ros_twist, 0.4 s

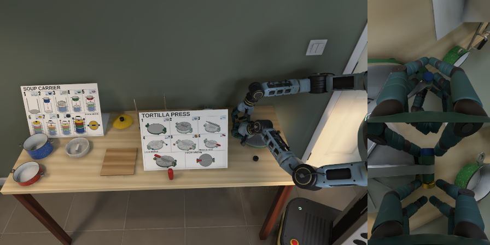R 639 -139 63, 28 10 -95, 94 18 30, 25, tips 19 -21 131, 19 21 131, -19 8 128, -19 -10 127. L 624 -49 57, 60 -31 -74, 80 17 58, 0, tips 18 6 130, 19 -7 130, -19 -17 131, -19 17 131. Base. Camera 447 894 1080, 32 -63 -71, -90 -43 -4

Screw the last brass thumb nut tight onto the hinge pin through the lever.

right_twist: {linear: {x: 0.000, y: -0.001, z: -0.001}, angular: {x: 0.09, y: -0.55, z: 0.00}}
right_gripper: {position: 0.023}
right_thumb: {thumb_x: 0.000, thumb_y: 0.000, thumb_z: 0.000}
right_index: {index_x: 0.000, index_y: -0.004, index_z: 0.000}
right_middle: {middle_x: 0.000, middle_y: 0.017, middle_z: 0.004}
right_ring: {ring_x: 0.000, ring_y: -0.016, ring_z: 0.005}
left_twist: {linear: {x: 0.000, y: 0.000, z: 0.000}, angular: {x: 0.00, y: 0.00, z: 0.00}}
left_gripper: {position: 0.000}
left_thumb: {thumb_x: 0.000, thumb_y: 0.000, thumb_z: 0.000}
left_index: {index_x: 0.000, index_y: 0.000, index_z: 0.000}
left_middle: {middle_x: 0.000, middle_y: 0.000, middle_z: 0.000}
left_ring: {ring_x: 0.000, ring_y: 0.000, ring_z: 0.000}
cmd_vel: {linear: {x: 0.000, y: 0.000}, angular: {z: 0.000}}
